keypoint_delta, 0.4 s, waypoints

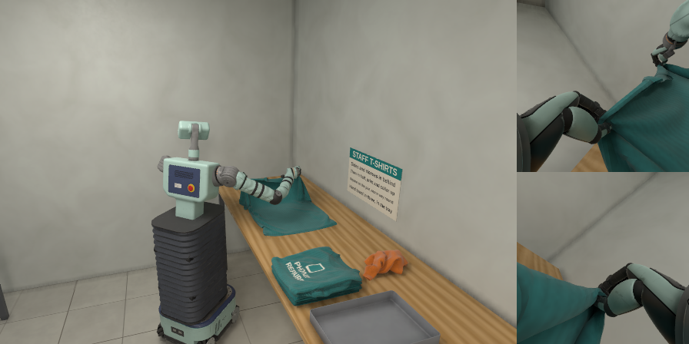R 277 794 2368, 27 75 60, 29 -66 70, 0, tips 14 36 102, 18 46 105, 3 43 103. L -97 795 2250, 46 74 49, -28 65 -71, 0, tips 14 -39 102, 19 -47 105, 4 -46 103. Base. Camera 960, 0 31 95, 100 1 0

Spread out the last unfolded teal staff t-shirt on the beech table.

R493533536495511486495513488t501514493i499486494m501497499 L497533531486511493485513495t501488495i498511495m500503499 B500500500
